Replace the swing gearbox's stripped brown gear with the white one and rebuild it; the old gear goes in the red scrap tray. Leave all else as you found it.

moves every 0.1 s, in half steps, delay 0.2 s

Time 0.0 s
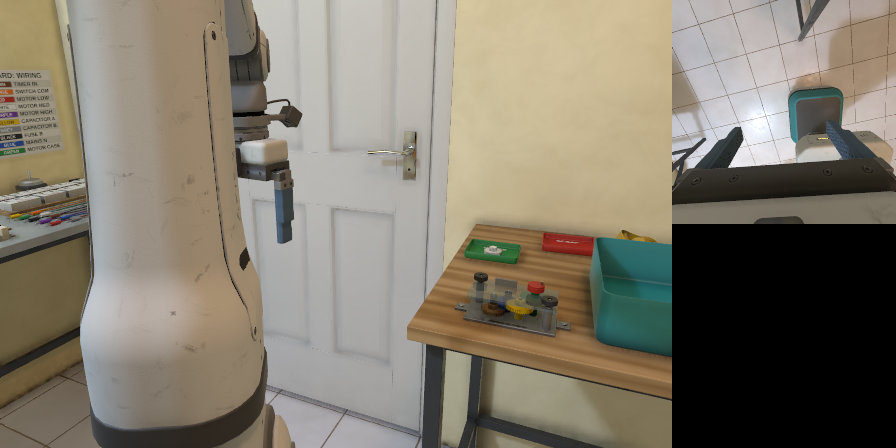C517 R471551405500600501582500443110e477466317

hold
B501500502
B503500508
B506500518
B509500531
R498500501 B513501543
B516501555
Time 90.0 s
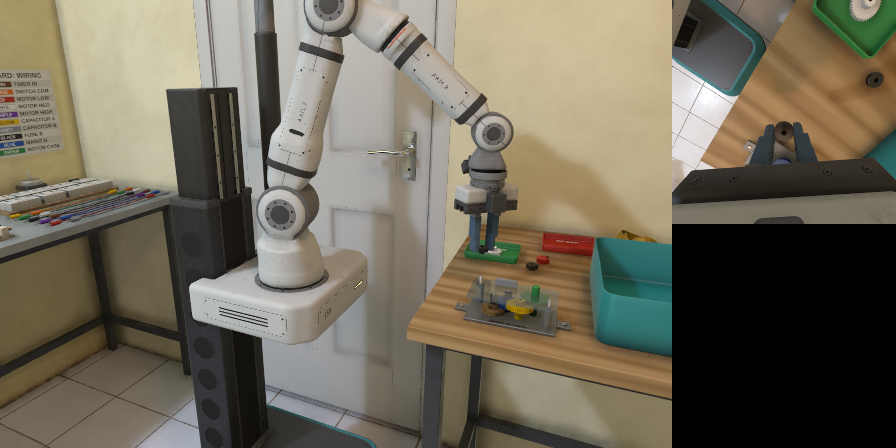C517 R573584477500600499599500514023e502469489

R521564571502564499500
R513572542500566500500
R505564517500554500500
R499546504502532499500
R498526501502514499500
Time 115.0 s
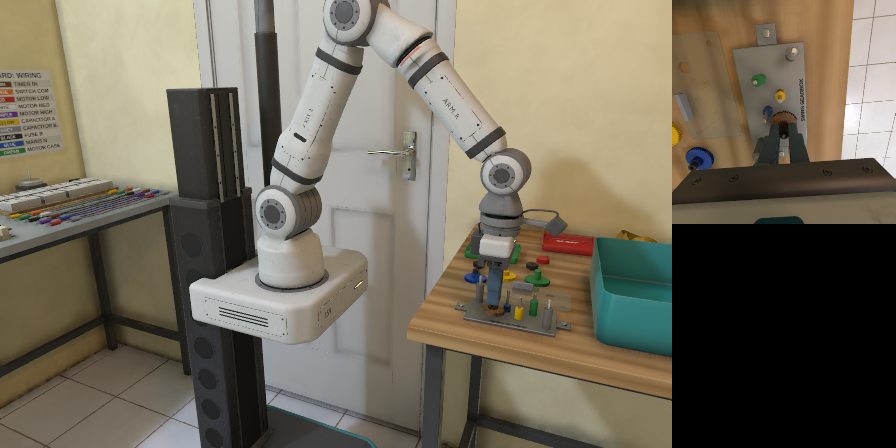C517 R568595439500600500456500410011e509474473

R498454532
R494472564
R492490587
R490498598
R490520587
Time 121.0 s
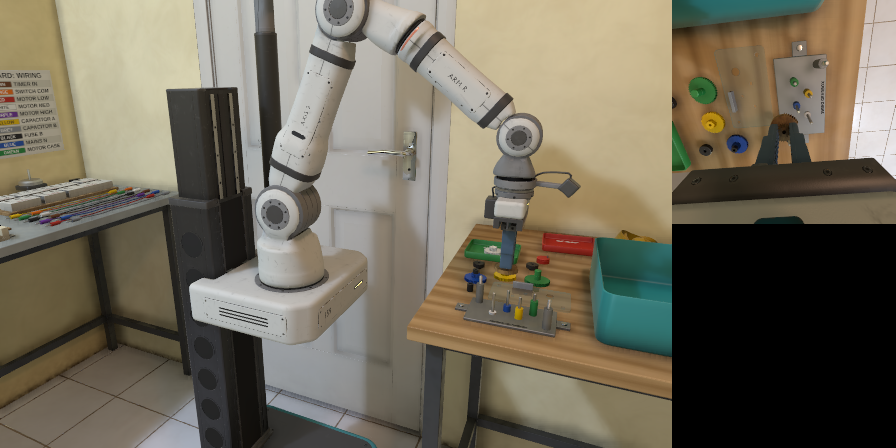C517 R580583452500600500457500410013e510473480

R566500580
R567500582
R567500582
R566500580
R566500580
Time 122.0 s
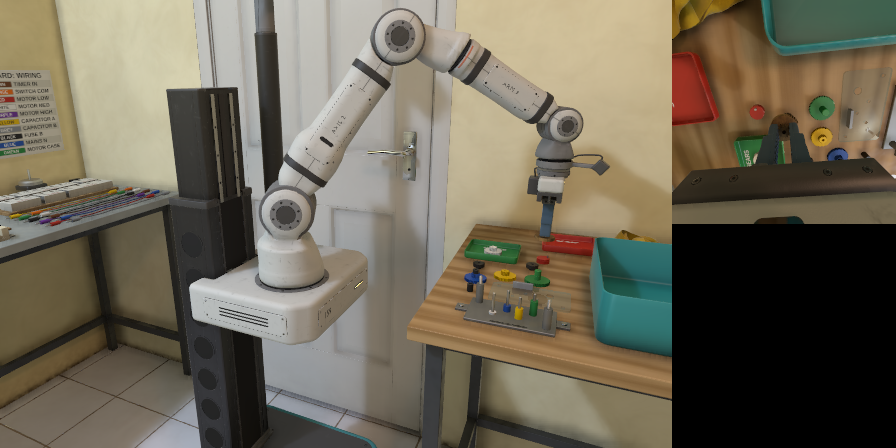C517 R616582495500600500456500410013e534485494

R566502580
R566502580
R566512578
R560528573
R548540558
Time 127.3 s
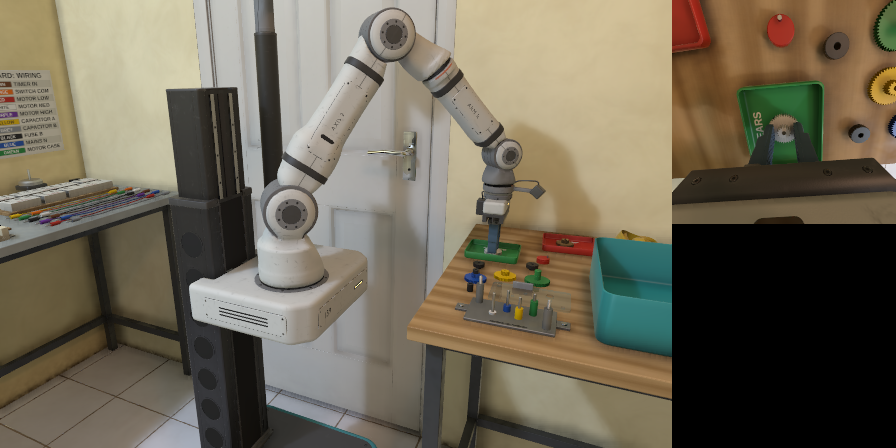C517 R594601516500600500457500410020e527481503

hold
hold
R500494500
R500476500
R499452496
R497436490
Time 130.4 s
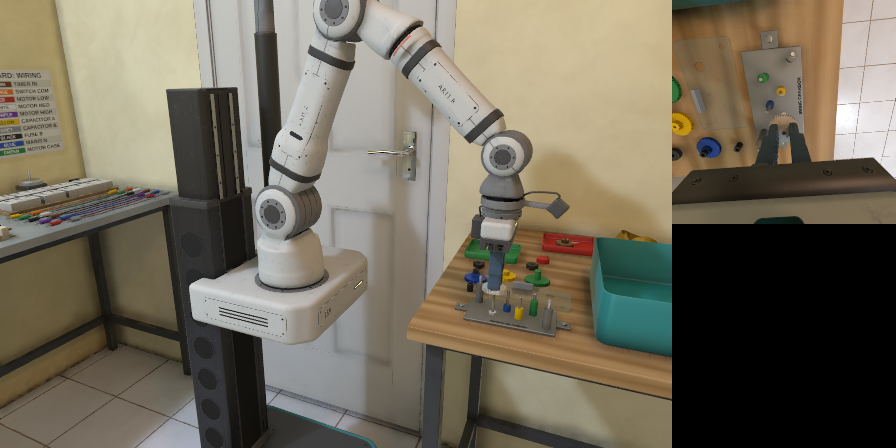C517 R568589439500600500457500410013e507472474

hold
R500504500
R500502500
hold
R500502500
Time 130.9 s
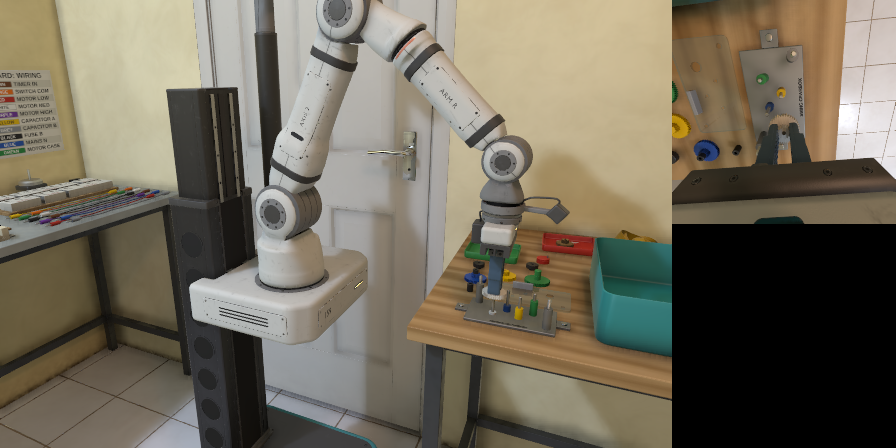C517 R568591439500600500457500410013e507473474

R500512500
R500524500
R500530500
R500528500
R500524500
R500518500
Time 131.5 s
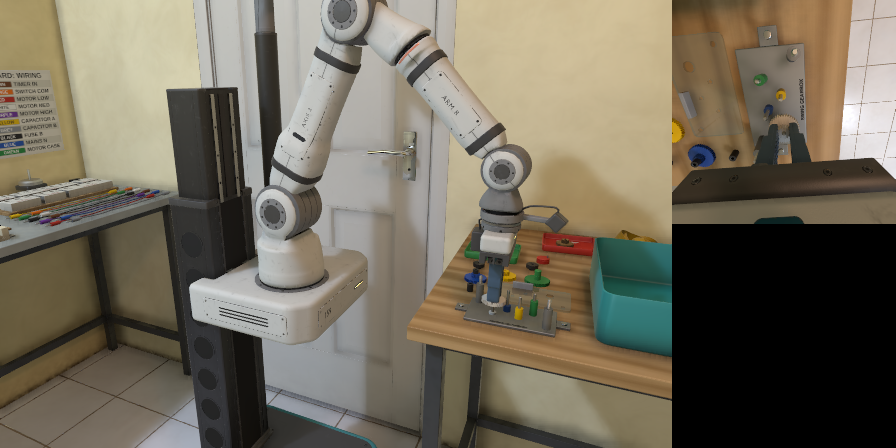C517 R568596439500600500457500410013e511474472

R500510500
hold
hold
hold
R498500501500500500510
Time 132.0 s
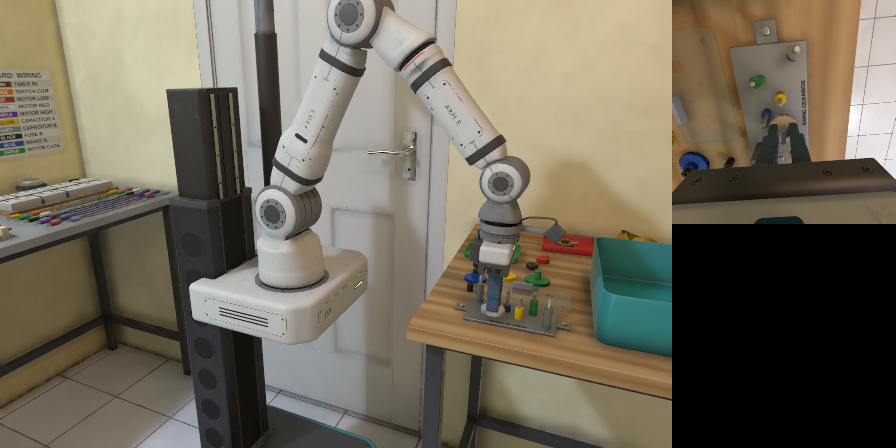C517 R568599439500600500457500410013e512475471

R498500501500500500508
hold
hold
R500488500
R500468500
R501450502
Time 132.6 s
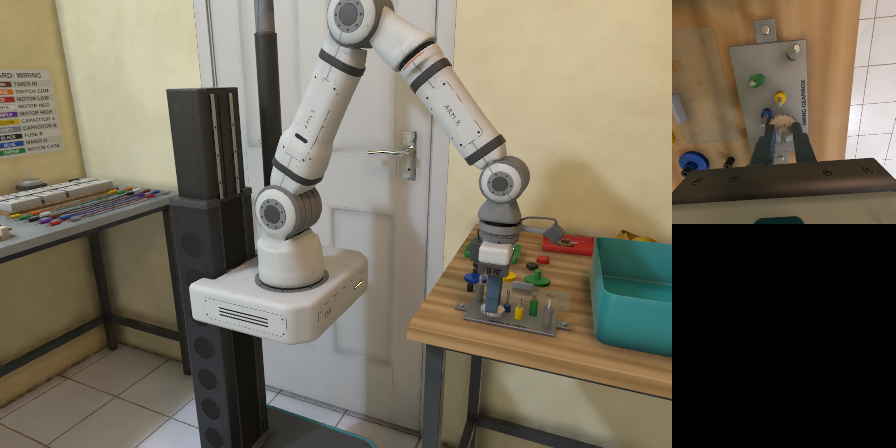C517 R568599439500600500457500410021e512475471

R501442504
R499446521
R496462549
R492480574
R491492591
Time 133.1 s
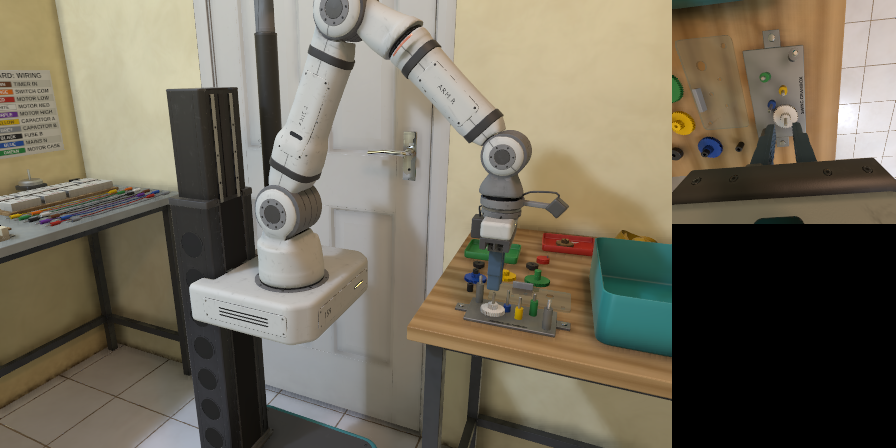C517 R568587443500600500457500410021e503471477

R489506592
R490522581
R496536555
R499546527
R500538508
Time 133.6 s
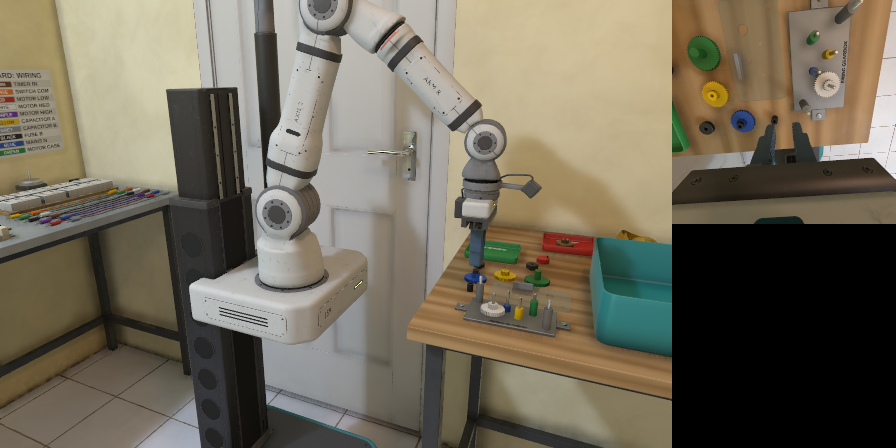C517 R566588464500600500457500410021e500469485

R498518501
hold
hold
hold
R500518500
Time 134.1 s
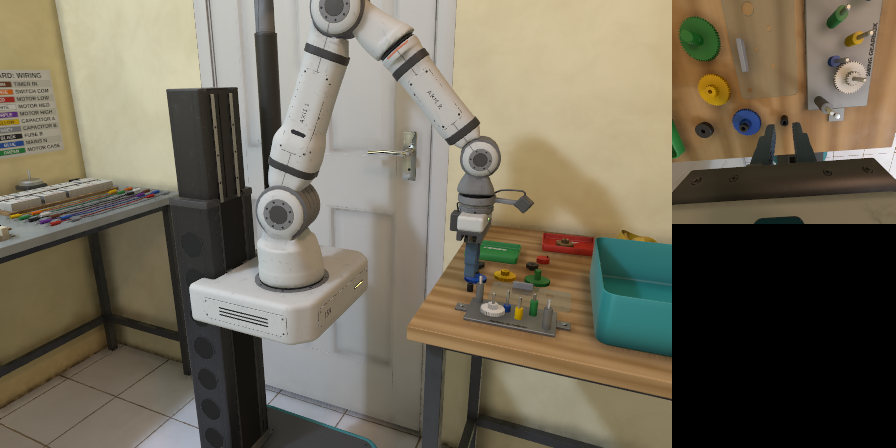C517 R566594466500600500457500410021e504470484

R500536500
R500542500
R498534501
R498520501
hold
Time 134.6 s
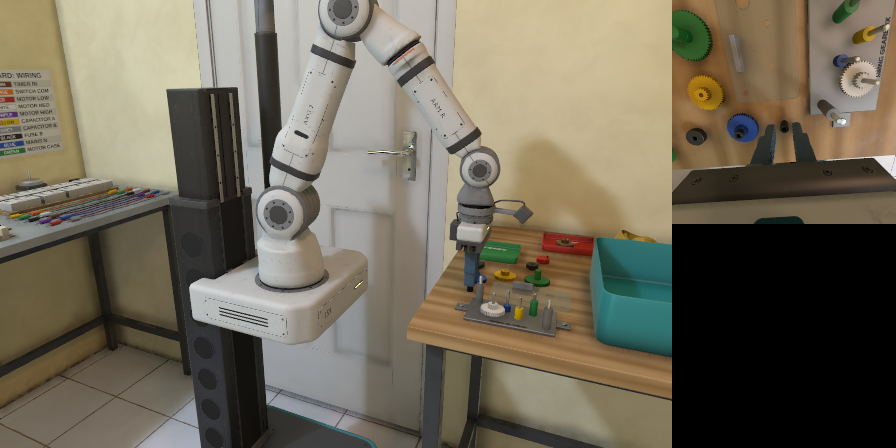C517 R566601466500600500457500410021e509472482

hold
hold
hold
R500498500500502500478
hold
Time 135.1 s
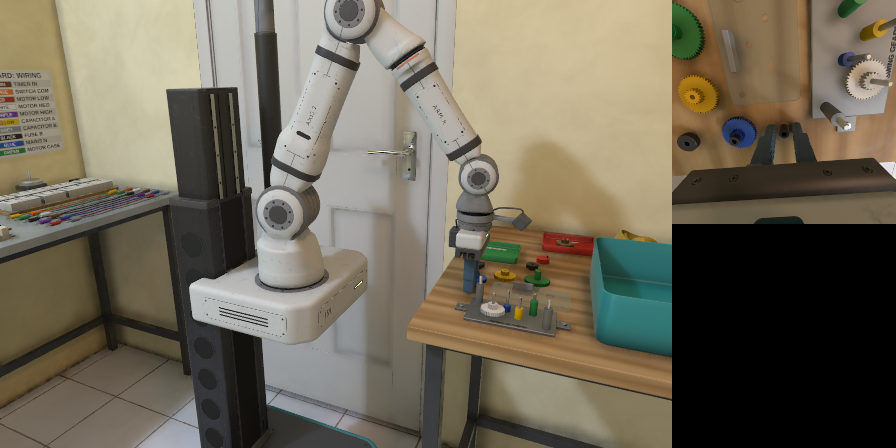C517 R566603466500600500457500410021e510472482

R500500500
hold
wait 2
R500496500
R500476500
R499450498
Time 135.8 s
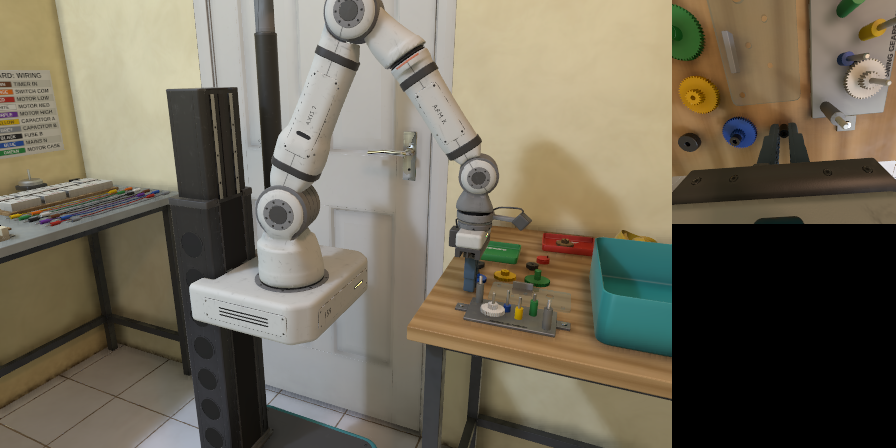C517 R566602466500600500456500410011e510472482

R501426489
R504418474
R506438443
R509468415
R511492400
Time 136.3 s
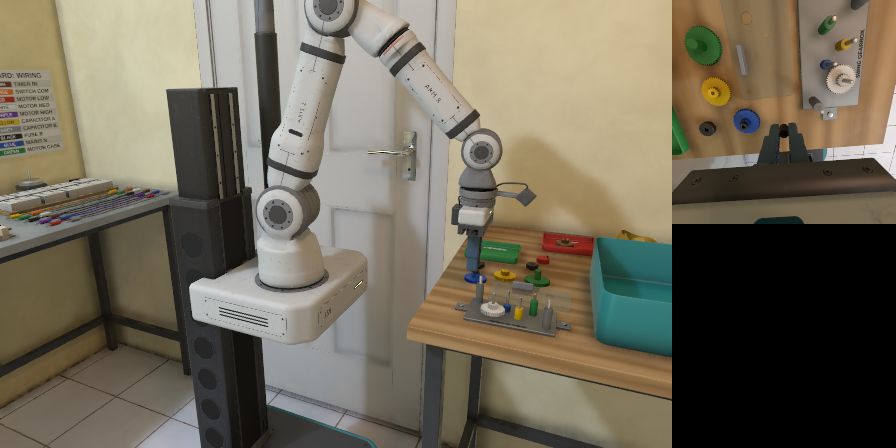C517 R566587462501600500456501410011e499469484

R510504402
R506522428
R504534460
R502526485
R501510496
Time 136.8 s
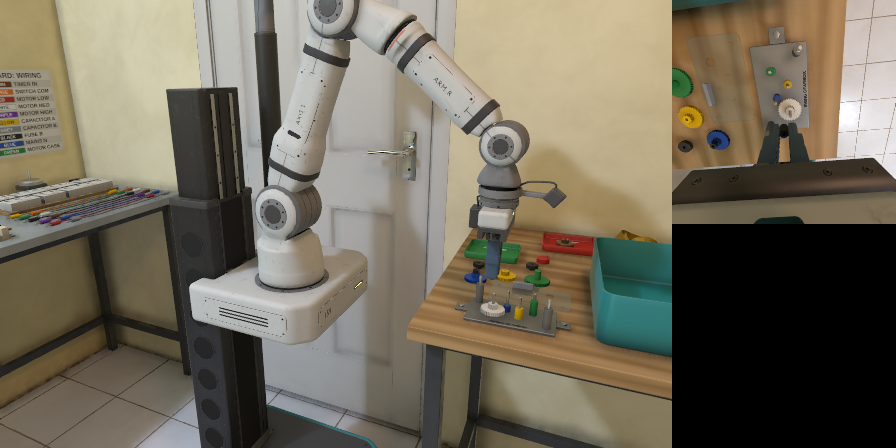C517 R568587440500600501456501410011e506472475

hold
hold
R501506502
R501514502500498500500
R502520501
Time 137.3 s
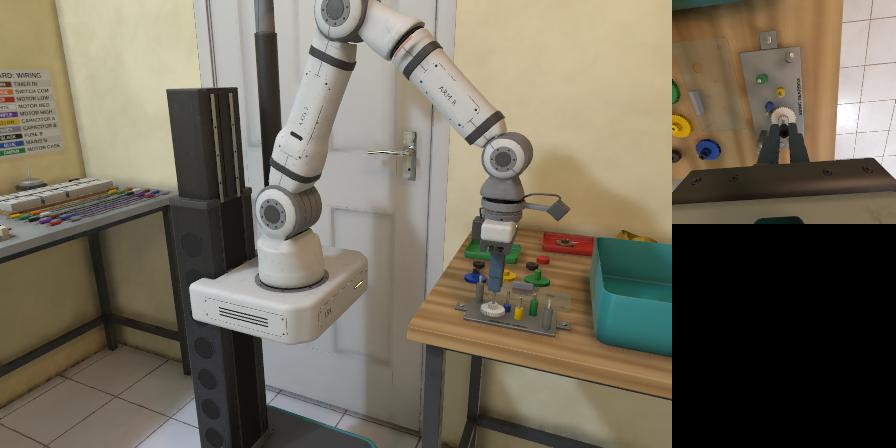C517 R568590439500600500456500410011e507473474

R502524499
R501530498
R501522498
R502512499
hold
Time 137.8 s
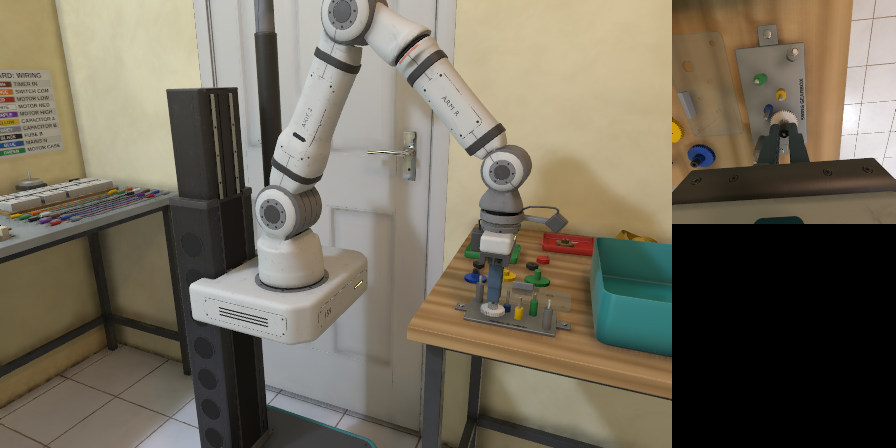C517 R568596439500600500457500410011e510474472

R502504499
hold
R502504499500500500513
hold
hold
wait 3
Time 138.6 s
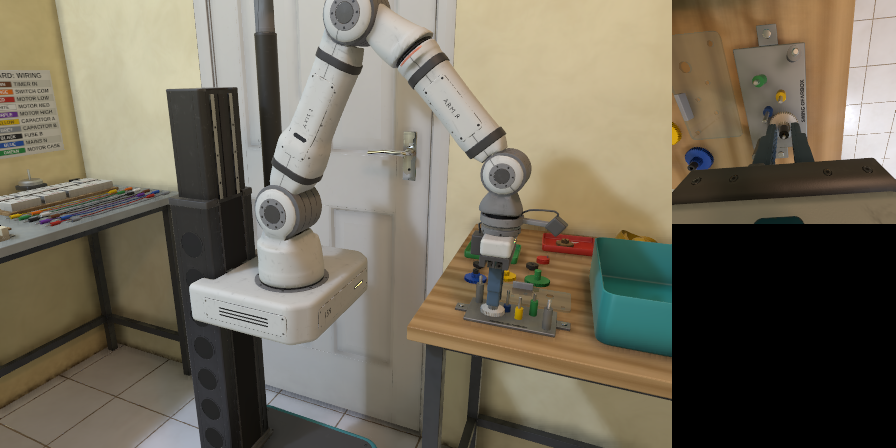C517 R569597439500600500457500410024e511474472

R500496500
R500478500
R501458502
R502446516
R503450534
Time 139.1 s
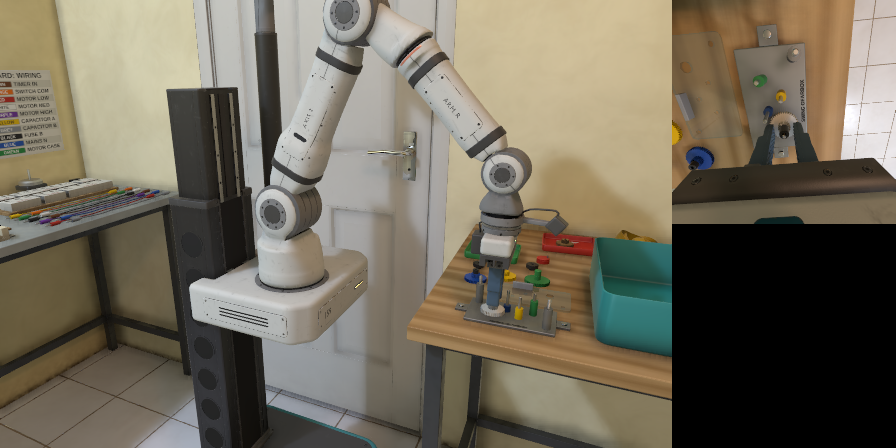C517 R569593439500600500457500410024e508473473

R504468565
R507488591
R511498605
R509502607
R509510605
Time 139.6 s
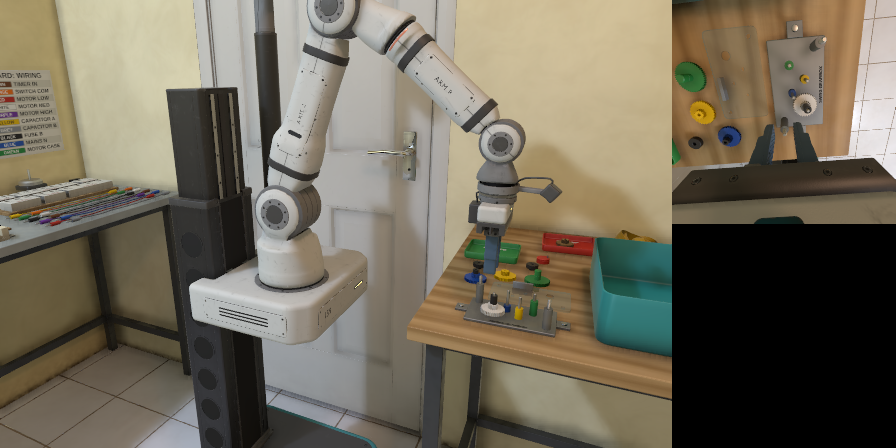C517 R570585455500600500457500410024e502470482

R509522599
R507534573
R503540543
R500528516
R502510506
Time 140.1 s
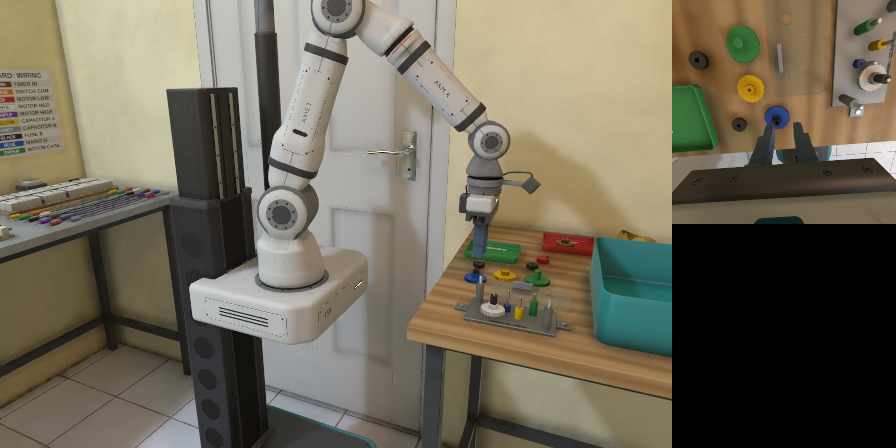C517 R572590478500600500457500410024e506470488

hold
hold
R499518498
R498534499
R498540501
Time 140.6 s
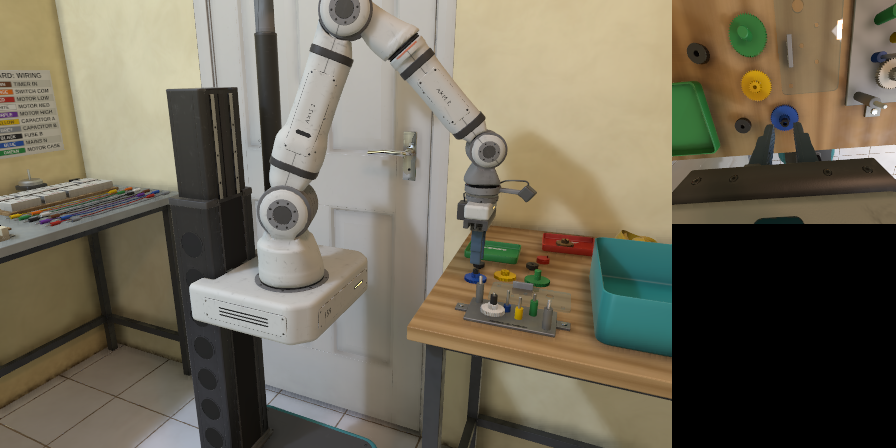C517 R573593480500600500457500410024e507471488

R500534500
R500520500
hold
hold
hold
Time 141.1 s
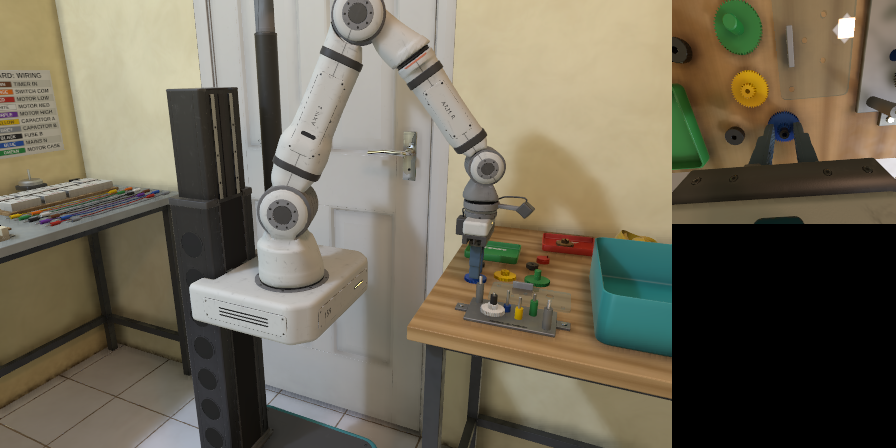C517 R572601480500600500457500410024e512473487

R500500500501500502476
hold
hold
hold
hold
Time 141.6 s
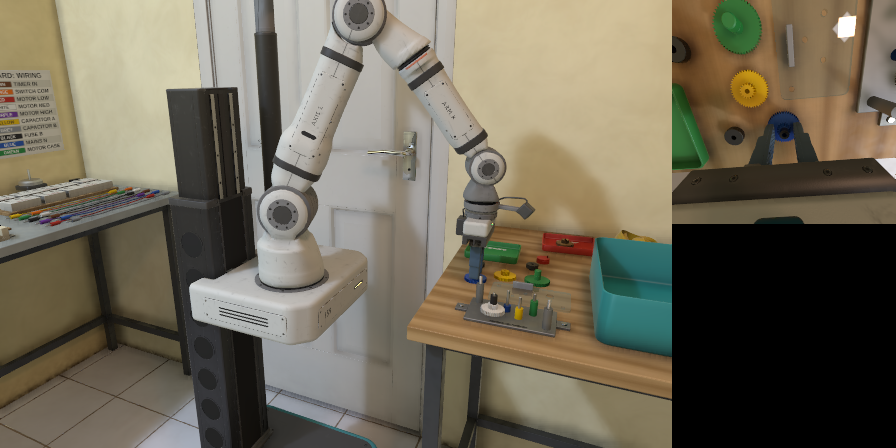C517 R572601480499600501457500410017e513473487

hold
R500496500
R500482500
R499464498
R501446489
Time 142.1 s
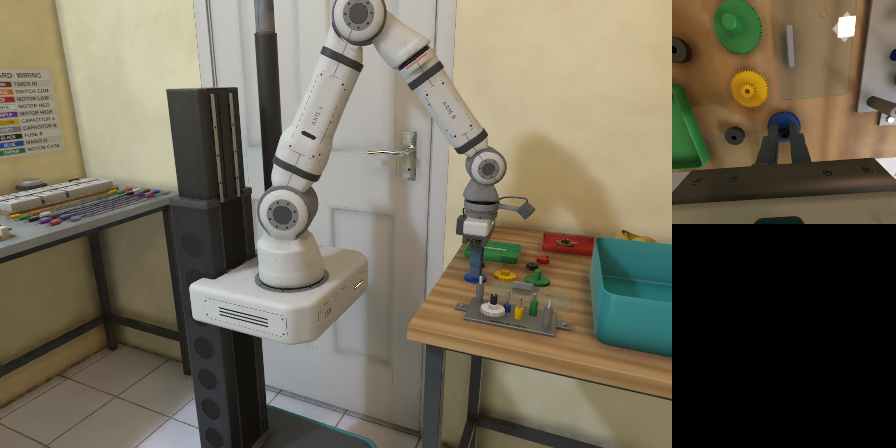C517 R572600480499600501457500410013e512473487

R503438479
R503442464
R503452450
R506466436
R507480430
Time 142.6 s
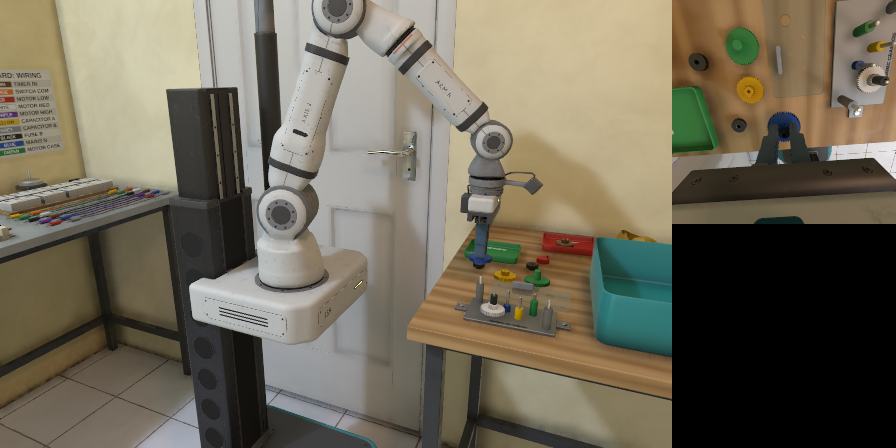C517 R573585472500600501456500410013e503470486

R508492426
R508498426
R508500426
R506502428
R504506437
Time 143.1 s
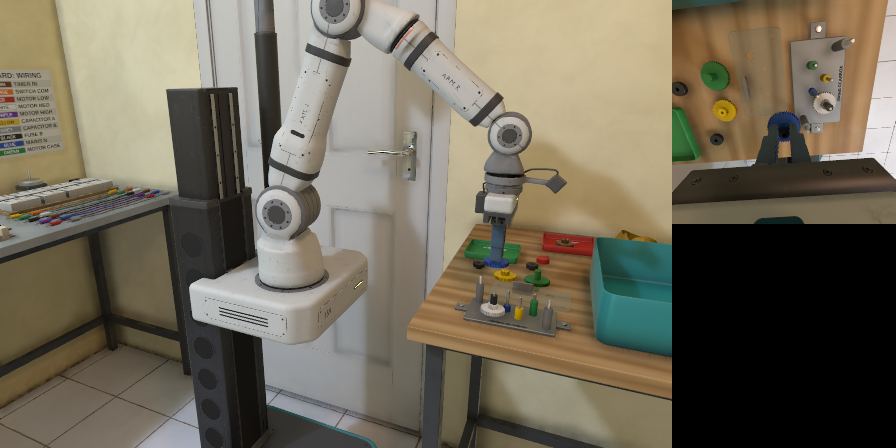C517 R575583453499600501457500410013e505471480

R503512450
R502522468
R502526483
R500520494
hold
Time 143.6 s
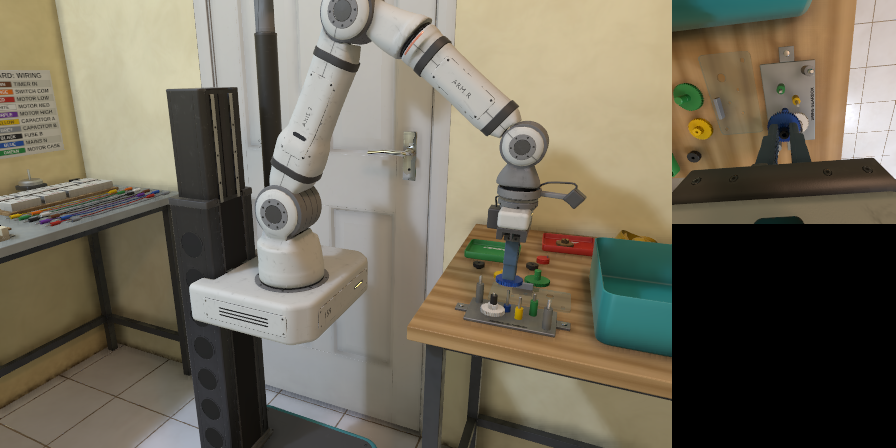C517 R575587442499600500457500410013e510474474

hold
hold
R501504502
R501510502499500498500
R501512502
